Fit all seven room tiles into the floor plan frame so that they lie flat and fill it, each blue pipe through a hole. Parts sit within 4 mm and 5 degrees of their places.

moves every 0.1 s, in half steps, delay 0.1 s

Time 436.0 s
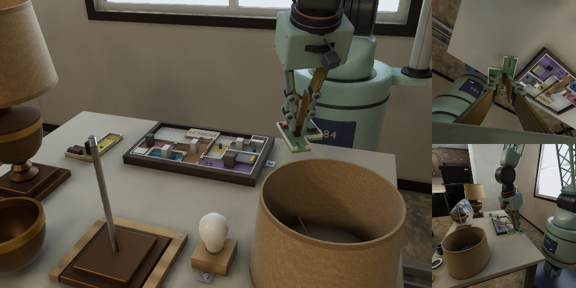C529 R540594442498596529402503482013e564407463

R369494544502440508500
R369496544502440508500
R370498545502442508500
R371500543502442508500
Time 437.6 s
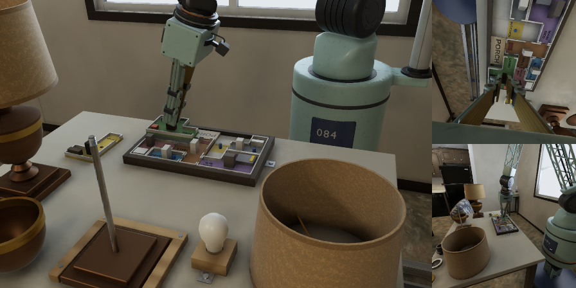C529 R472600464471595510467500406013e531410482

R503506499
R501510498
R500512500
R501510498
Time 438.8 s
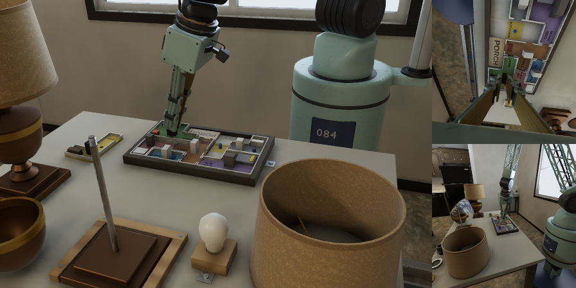C529 R472604464471595510467500406013e528412479

R500510500
hold
hold
hold
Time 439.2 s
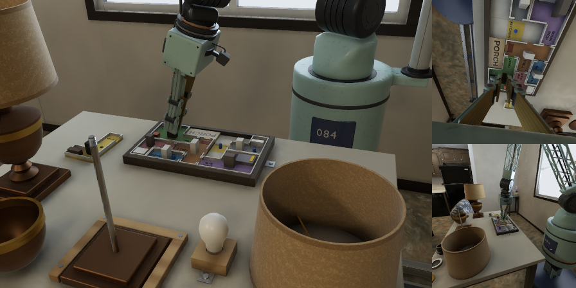C529 R472606464471595510467500406013e527413478

R500502500500500500515
hold
hold
hold
hold
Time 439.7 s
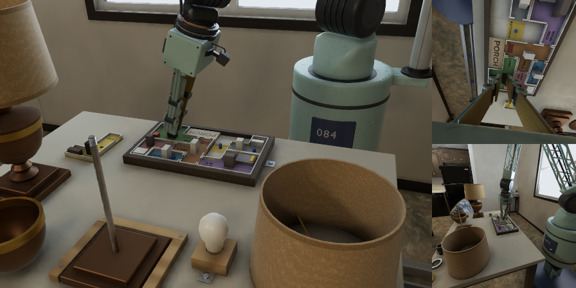C529 R472606464471595510466500406028e526413478

hold
R500494500
R500482500
R500468500498502499500
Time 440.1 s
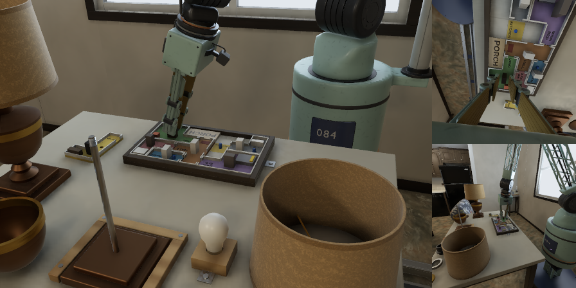C529 R472605464471595510467500406029e527413478

R497454501498504499500
R488456500499510497500
R480472498498518492500
R473488495497526489500
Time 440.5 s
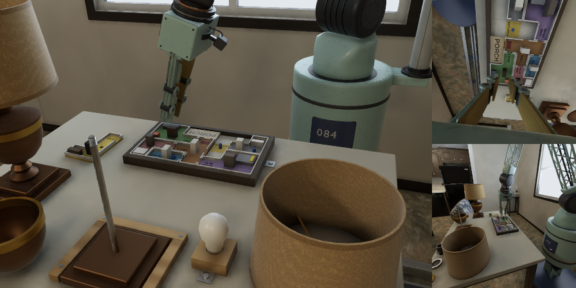C529 R471597464473596511462499408029e533409484

R468492496495532488500
R463490493492536489500
R454490493489544487500
R448490492485552485500
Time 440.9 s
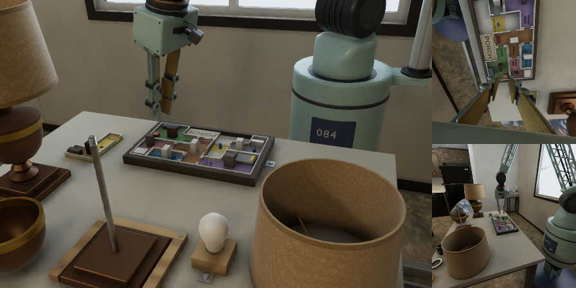C529 R464594463484598512441500419029e529410485

R439492491482560483500
R434492491478566486500
R428494490474570488500
R428498490473572492500
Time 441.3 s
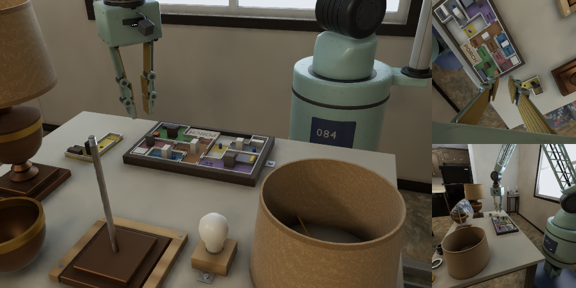C529 R451593461499600503412501453029e518414490

R425500491471572495500
R426502489470572500500
R427504492471570502500
R431506492471566507500
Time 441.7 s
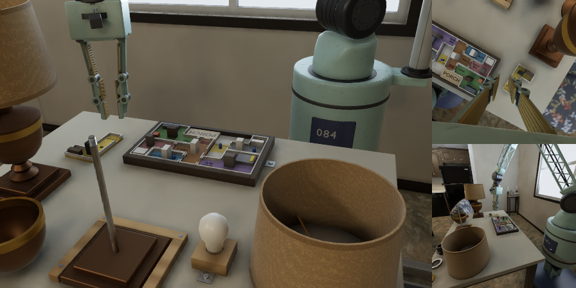C529 R434593458499598481400501509029e506419498

R442512493476556507500
R460514494484540507500
R476520494492524507500
R490522492
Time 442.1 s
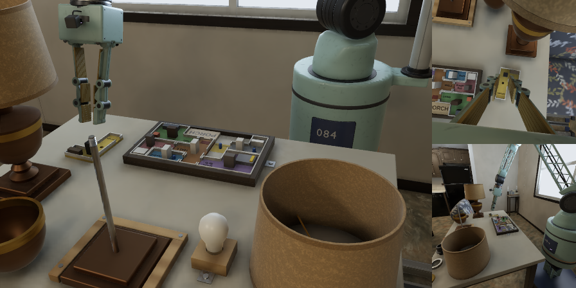C529 R425595456490595471407502538029e503420501

R498520495
R500512496
hold
hold
